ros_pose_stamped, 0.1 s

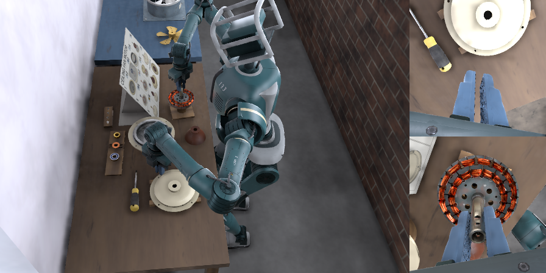R 307 -195 161, 0 0 -100, -66 -75 0, 16. L 332 333 234, 0 0 -100, -85 53 0, 8. Base. Camera 158 1118 1371, 1 -64 -76, -100 -6 3
right_pose: {position: {x: 0.3072, y: -0.1951, z: 0.1611}, orientation: {x: -0.936, y: 0.352, z: -0.001, w: 0.000}}
right_gripper: {position: 0.0162}
left_pose: {position: {x: 0.3318, y: 0.3327, z: 0.2343}, orientation: {x: 0.486, y: -0.874, z: 0.001, w: 0.000}}
left_gripper: {position: 0.0080}
base: {forward: 0.0000, left: 0.0000, turn_left: 0.000}

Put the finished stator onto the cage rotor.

right_pose: {position: {x: 0.3072, y: -0.1952, z: 0.1741}, orientation: {x: -0.936, y: 0.352, z: -0.002, w: 0.002}}
right_gripper: {position: 0.0000}
left_gripper: {position: 0.0090}
base: {forward: -0.0001, left: -0.0001, turn_left: 0.000}
